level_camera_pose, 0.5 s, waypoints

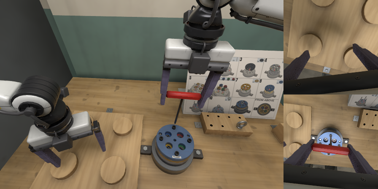R 114 273 265, 0 100 0, 99 0 -12, 95. L -194 431 180, 0 100 0, 94 0 35, 128. Base. Camera 502, 0 68 73, 100 0 0
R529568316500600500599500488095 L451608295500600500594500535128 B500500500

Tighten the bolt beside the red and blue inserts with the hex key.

R529573315500600500599500485085
